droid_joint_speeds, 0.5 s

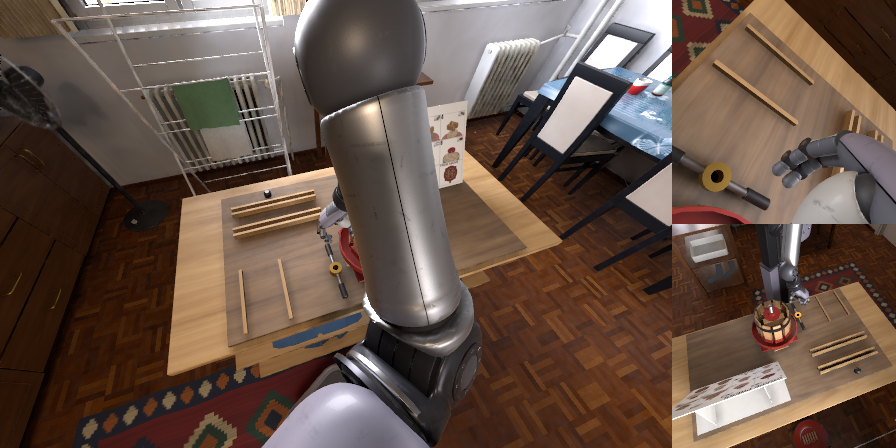R joints 150 6 -38 127 59 -38 -132, 335 -306 177, -22 -22 -95, 67 67 -31, 46, tips 12 10 105, 20 69 105, 5 69 106, -9 34 56. Torso joints 819. Base. Head -46 53. Camera 103 -53 684, 42 -43 -80, -72 -70 0

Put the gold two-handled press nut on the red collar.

[0.05, 0.42, 0.10, 0.12, 0.67, 0.33, -0.80, 0.42, 0.000, 0.000, 0.000, 0.000, 0.000, 0.000, 0.000, 0.000, 0.000, 0.000, 0.000, 0.000, 0.000, 0.000, 0.000, 0.000, 0.00, 0.00]
